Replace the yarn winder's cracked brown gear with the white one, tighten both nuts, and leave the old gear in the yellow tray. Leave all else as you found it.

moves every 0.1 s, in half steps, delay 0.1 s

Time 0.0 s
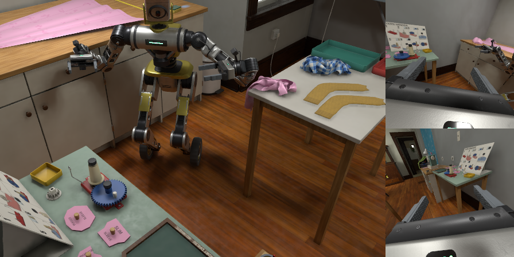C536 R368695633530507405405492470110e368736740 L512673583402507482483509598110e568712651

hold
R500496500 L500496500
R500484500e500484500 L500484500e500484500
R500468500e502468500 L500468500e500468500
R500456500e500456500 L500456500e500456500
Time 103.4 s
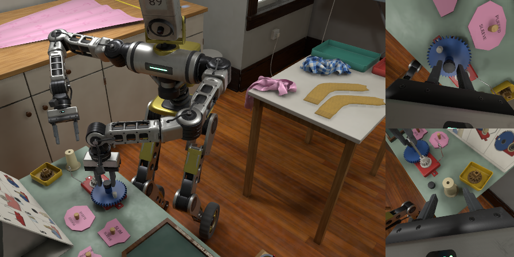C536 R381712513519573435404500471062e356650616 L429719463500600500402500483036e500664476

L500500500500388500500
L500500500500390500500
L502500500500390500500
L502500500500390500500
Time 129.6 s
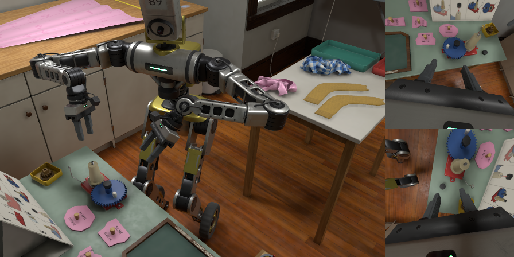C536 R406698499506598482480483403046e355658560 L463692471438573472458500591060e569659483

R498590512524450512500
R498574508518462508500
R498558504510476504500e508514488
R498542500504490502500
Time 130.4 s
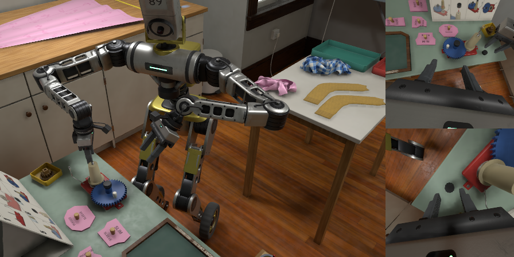C536 R405722501500600500517500402046e358664556 L463692471438573472458500591060e569659483

hold
R500510500
R500522500
R500538500
R500548500
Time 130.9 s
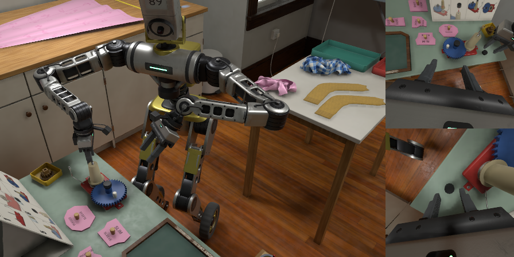C536 R405725501500600500517500402046e359666556 L463692471438573472458500591060e569659483

R500544500
R500530500
R500514498
R500504500
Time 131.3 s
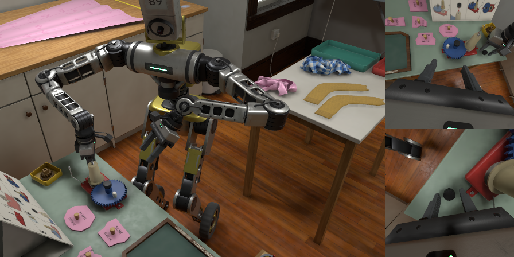C536 R405733501500600500517500402046e359669556 L463692471438573472458500591060e569659483

hold
R500500500500502500460
R500500500500502500460
R500500500500500500460
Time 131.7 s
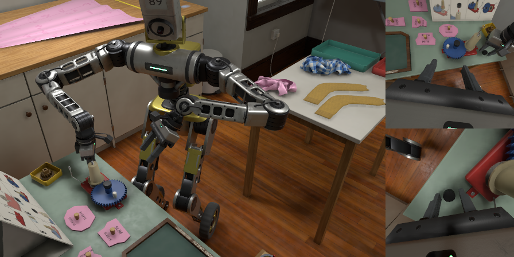C536 R405733500500600500517500401027e359669556 L463692471438573472458500591060e569659483

R500500500500500500490
R500500500500500500490
R500500500500500500490
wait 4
R500488500
R500474500500496500500
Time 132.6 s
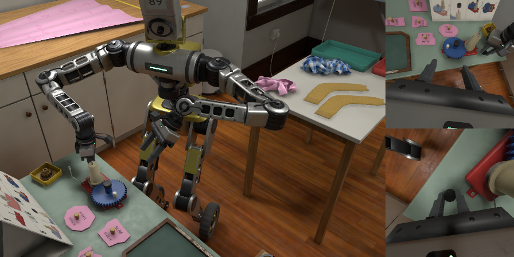C536 R405733501500600500517500401027e359669556 L463692471438573472458500591060e569659483

R502454496500482500500
R504440490500466500500
R506434484500450500500
R508436482500438500500
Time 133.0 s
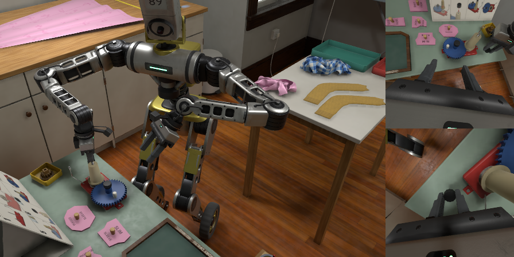C536 R406722499500600499534499406027e359664554 L463692471438573472458500591060e569659483

R508438480500432500500
R510440478500430502500
R510440476500432502500
R512442472500432500500
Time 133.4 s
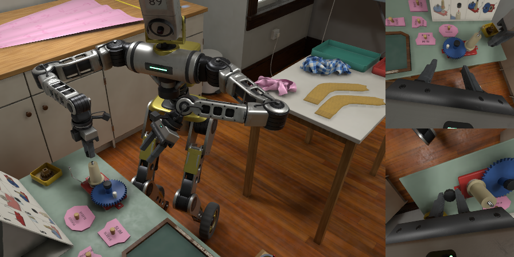C536 R408709495500600499575500434027e361657549 L463692471438573472458500591060e569659483

R512444468502432500500
R514446466500432500500
R516454460500432500500
R518464454500432500500
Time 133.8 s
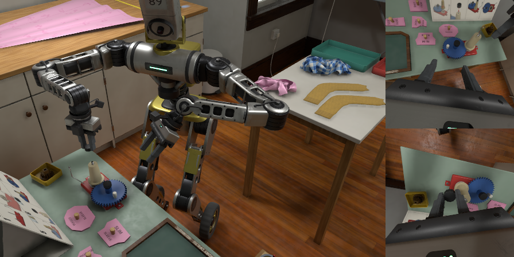C536 R410697488500600500598500478027e365652542 L463692471438573472458500591060e569659483

R520486450500440500500
R520506452498450502500
R512524468498470502500
R506530486500488500500
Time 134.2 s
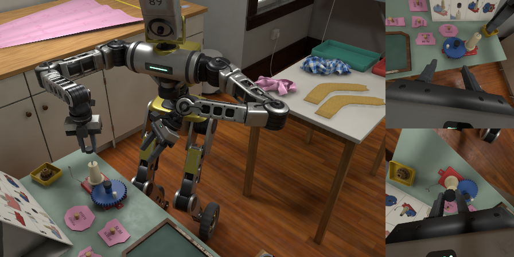C536 R414695478500600500598500519027e372652535 L463692471438573472458500591060e569659483

R500526496
R500516498
R500508500498500500500
R500504500
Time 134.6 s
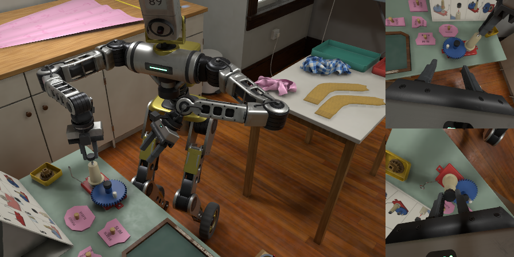C536 R415700477500600500598500521027e372654535 L463692471438573472458500591060e569659483

R500502500500500500500
hold
hold
hold
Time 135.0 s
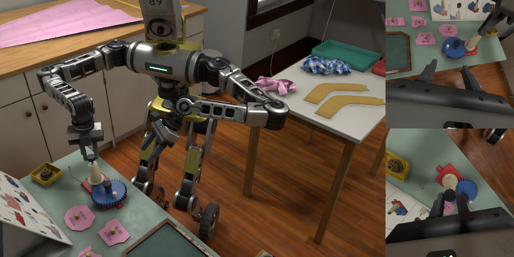C536 R415700477500600500598500521027e372654535 L463692471438573472458500591060e569659483

R500502498
R500504498
R500508498
R500512500
R500514500
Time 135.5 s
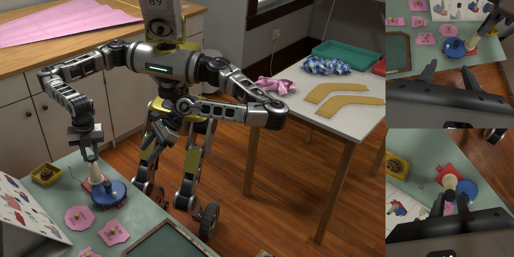C536 R415702476500600500598500521027e372655534 L463692471438573472458500591060e569659483

R500514500
hold
hold
hold
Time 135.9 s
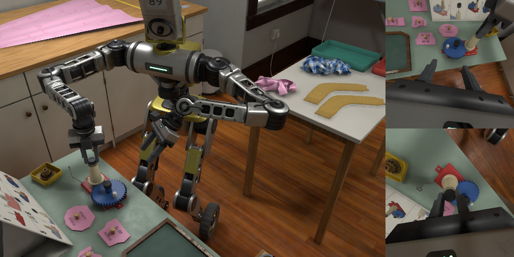C536 R415704477500600500598500521027e372655535 L463692471438573472458500591060e569659483

hold
R500498498500546500500
R500498496498592500500
R500498496498612500500
R498498496500614500500e500496500
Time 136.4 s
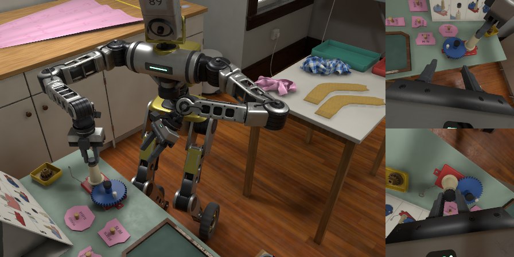C536 R415704477500600500598500480027e372656534 L463692471438573472458500591060e569659483

R498498496498614500500
R498498496498616500500
R496498496498616500500
R496498498498614500500
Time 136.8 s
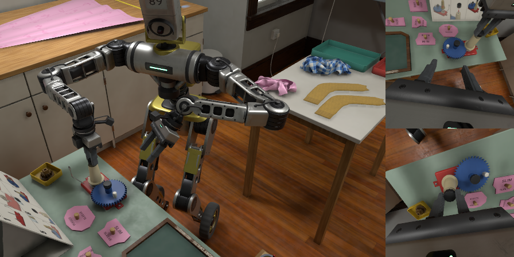C536 R415704477500600500550500414027e372656534 L463692471438573472458500591060e569659483

R496498498500614500500
R496498498500616500500
R496498498498616500500
R496498498500614500500
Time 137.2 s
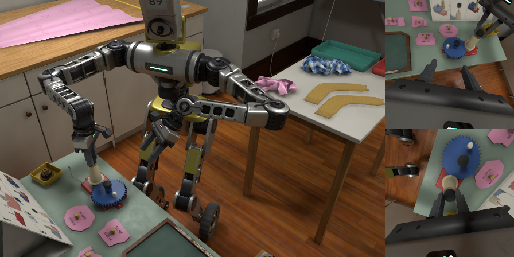C536 R415704476500600500470500405027e372657534 L463692471438573472458500591060e569659483

R496498500500614500500
R496498500500616500500
R496498500500616500500
R496498502500614500500
